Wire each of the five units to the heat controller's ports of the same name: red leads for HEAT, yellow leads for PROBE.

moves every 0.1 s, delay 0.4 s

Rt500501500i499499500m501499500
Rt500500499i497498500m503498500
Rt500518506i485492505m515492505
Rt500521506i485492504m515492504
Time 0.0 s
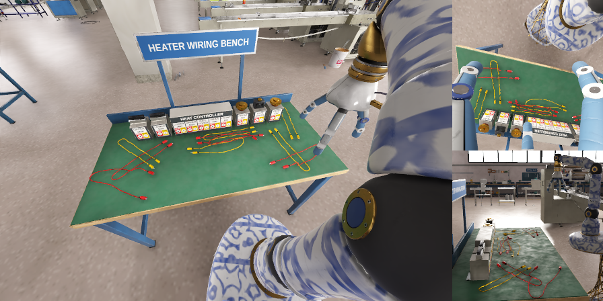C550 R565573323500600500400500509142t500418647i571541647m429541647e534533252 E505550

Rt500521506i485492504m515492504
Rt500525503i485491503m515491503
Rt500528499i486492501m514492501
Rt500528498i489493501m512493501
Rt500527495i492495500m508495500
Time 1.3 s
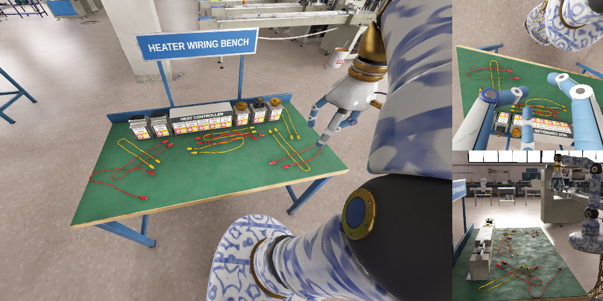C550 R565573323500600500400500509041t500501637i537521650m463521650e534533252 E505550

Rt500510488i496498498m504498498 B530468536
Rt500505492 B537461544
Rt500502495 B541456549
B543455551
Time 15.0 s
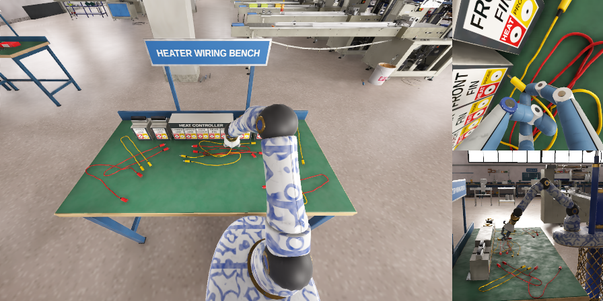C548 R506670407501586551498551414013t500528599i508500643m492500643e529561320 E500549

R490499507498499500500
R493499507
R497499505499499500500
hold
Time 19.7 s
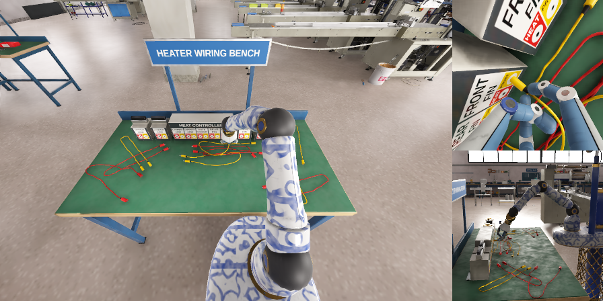C548 R502669415500588548499548413019t500528601i512503642m488503642e531568325 E500549

hold
Ri499500500
Rt500501502
Rt500501502
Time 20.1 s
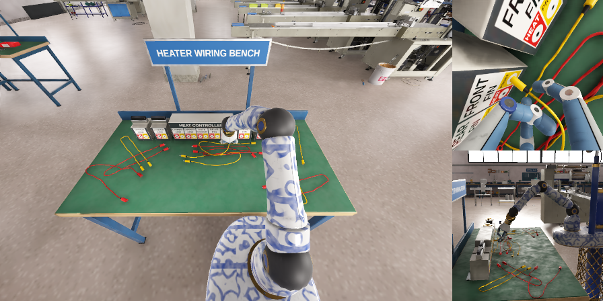C548 R502669415500588548499548412026t500527600i516509647m484508646e531568325 E500549

Rt500501502
R500499499
R500495496
R501491492
R506484487500504500500
R513480484499511500500
R524482488499521500500
R533489495499529500500
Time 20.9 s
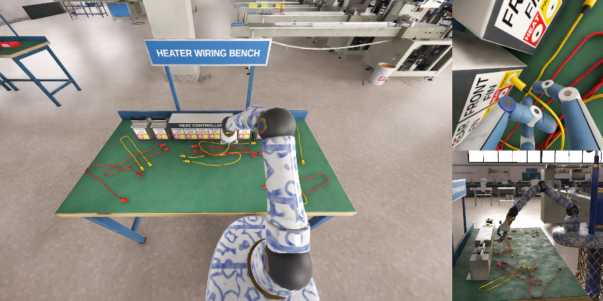C548 R502668414500587548499548413026t500529602i515509647m485508647e531566323 E500549

R537496501500534500500
R536501503500535499500
R533505505500532499500
R530508507500527500500
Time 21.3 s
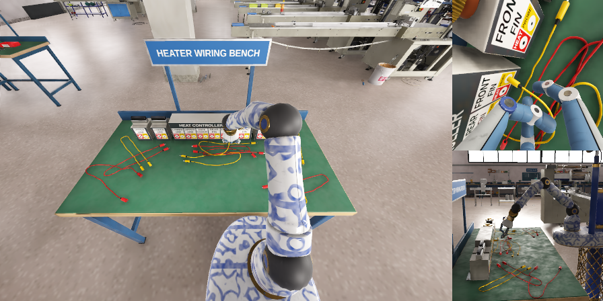C548 R509661409510588547481548414026t500529602i515509647m485508647e530560318 E500549

R524512508500519500500
R519514508499512500500
R511513507500506499500
R507510505
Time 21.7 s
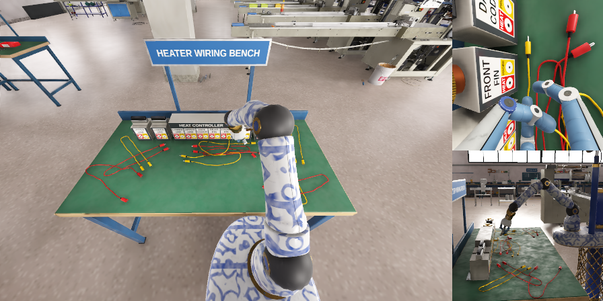C548 R524662410530588536444547432026t500529602i515509647m485508647e527564322 E500549

hold
R501501501
hold
hold
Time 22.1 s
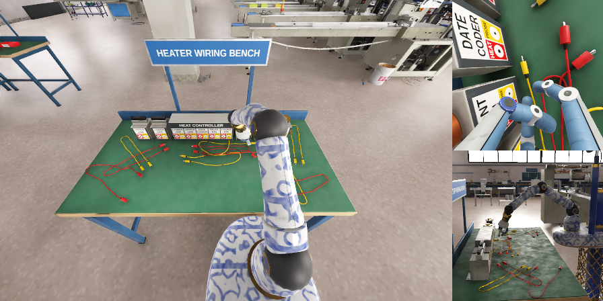C548 R531668413535588531434547441026t500529602i515509647m485508647e527570326 E500549

R502501502
R505503505500499500500
R508508509500498500500
R509513511500497500500
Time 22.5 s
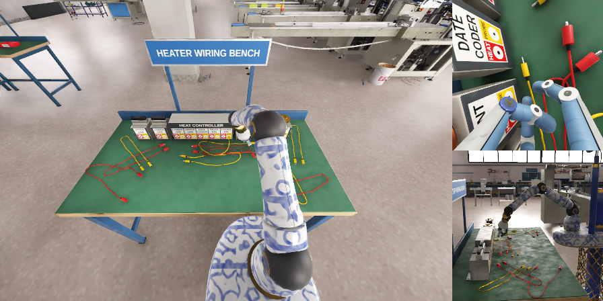C548 R532668413535588531434547441026t500529602i515509647m485508647e527570326 E500549

R507515508
R503514504
R500511501
R500507500
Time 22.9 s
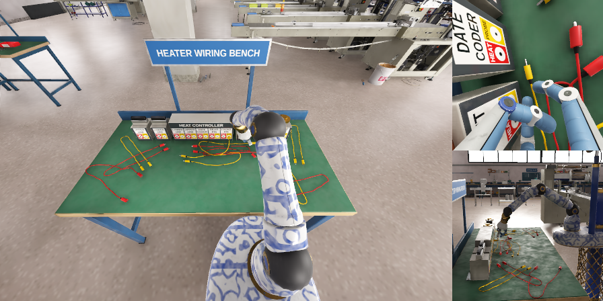C548 R534672417534588532435547440026t500529602i515509647m485508647e528574329 E500549

R500503497
R501502494
R501501491500505500500i500502501m501503501
R501501488500512500500m501506502
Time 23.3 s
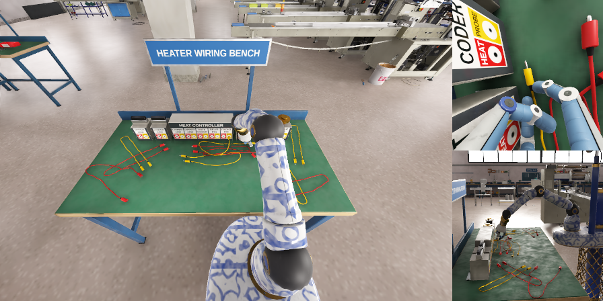C548 R535676418534588532436547439026t500529602i515508646m485508646e528577331 E500549

R500501489500517500500i501504502m501508502
R500501490500520500500i502505503m500509502
R500501491499521500500i504505503m499510502
R500502492499521500500
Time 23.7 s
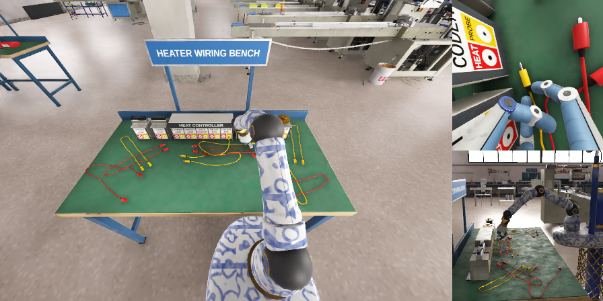C548 R535676414536588530432547444024t500529602i514508646m485507646e527575330 E500549

R500503492500521500500
R500503491500521500500
R501503490499521500500
R501503490499519500500
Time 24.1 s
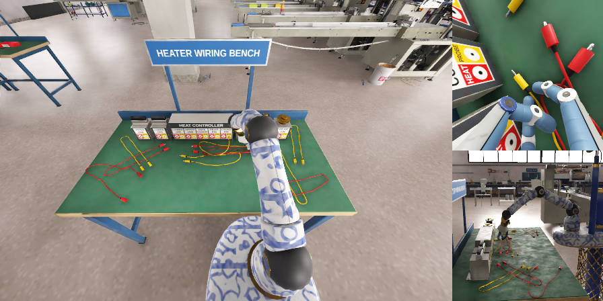C548 R536676411543588518419547466026t500529602i514510648m486510647e523579331 E500549

R501503491499514500500
R501503493499509500500i500498498m500496499
R501504495499505500500m500494498
Ri502497498m500491498
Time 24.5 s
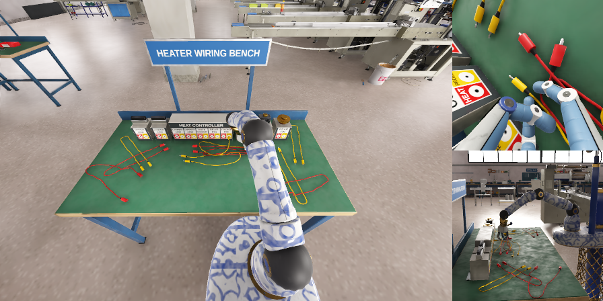C548 R536676407546588506412547490027t500529602i515510648m485511647e522583333 E500549

R500501499i503497498
Ri503499500m500499500
Ri500501501m500504501
Ri499502502m500505501
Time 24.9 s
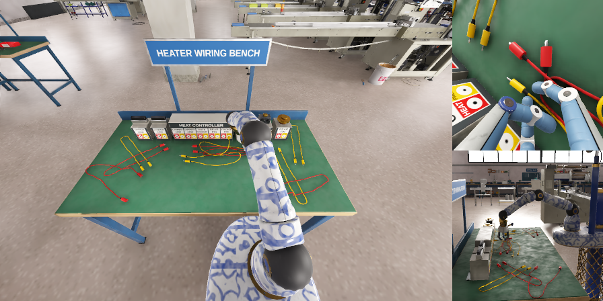C548 R536677405546589501411546497024t500529602i514507645m485506646e521584333 E500549

Ri499502501m500504501
Ri499502501
Rm500502501
R502501501m499503501
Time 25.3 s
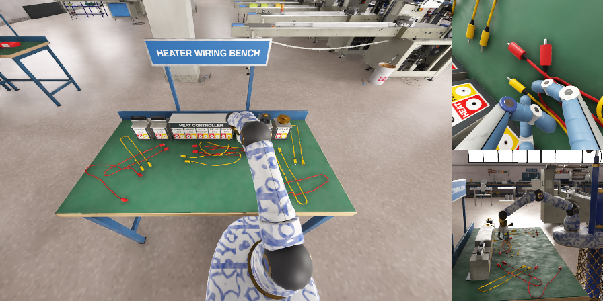C548 R536677405547589501412547497025t500529602i516507646m485506646e521584333 E500549

R503501503500499500500m499504501
R505501504m498505502
R506501505501498499500i499502500m497505502
R505503504i500503500m494504503
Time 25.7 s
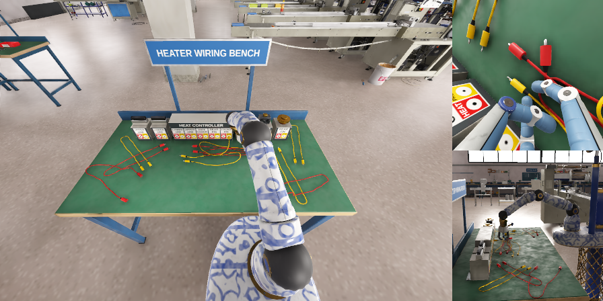C548 R536677405546589501412547497025t500529602i515507647m486508646e522584334 E500549

R502505502m492503503
Ri500503501m489502504
R501505500i501504501m487501504
Ri501505502m487502504
